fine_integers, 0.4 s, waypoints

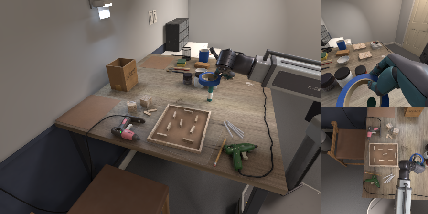R 295 -521 140, 6 -63 -77, -99 -11 0, 11, tips 15 31 122, 24 56 122, 7 57 123, -8 29 64, -17 31 56. Camera 890 181 549, -29 -77 -56, -92 38 -5
29479,-52125,13963,19301,-17352,6879,1099,1517,3093,12191,2392,5637,12158,685,5748,12320,-756,2893,6405,-1697,3111,5639

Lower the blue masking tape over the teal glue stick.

28892,-50937,12854,19281,-17490,6750,0,1721,4946,11471,2251,4995,11894,579,4739,11877,-776,2920,6310,-1653,3112,5701
